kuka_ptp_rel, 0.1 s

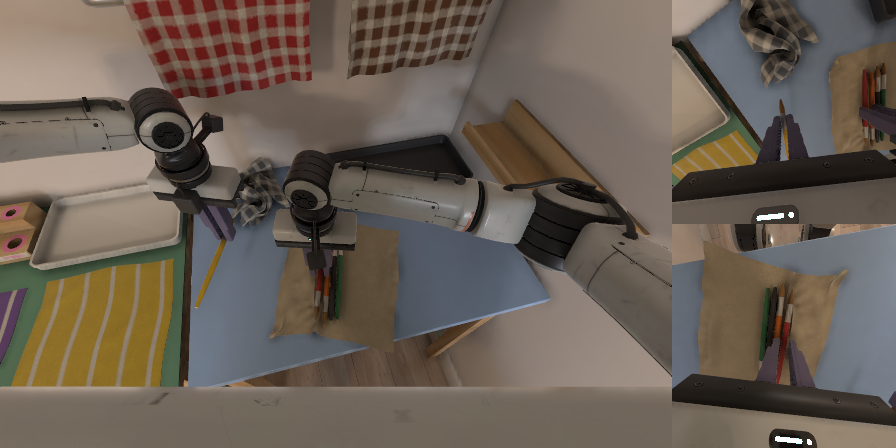R joints 62 7 -85 86 62 -90 81, 404 32 26, -1 0 -100, 6 100 0, 17. L joints 89 45 -107 101 86 -73 -131, 454 218 81, 0 0 -100, -14 -99 0, 11. Torso joints 376. Base. Head 0 56. Camera 141 0 573, 56 0 -83, 0 -100 0

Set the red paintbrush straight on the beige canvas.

R: PTP_REL {A1 0.29, A2 0.04, A3 0.29, A4 0.40, A5 0.27, A6 -0.49, A7 0.17}
R: GRIP(20.9)
L: GRIP(5.7)
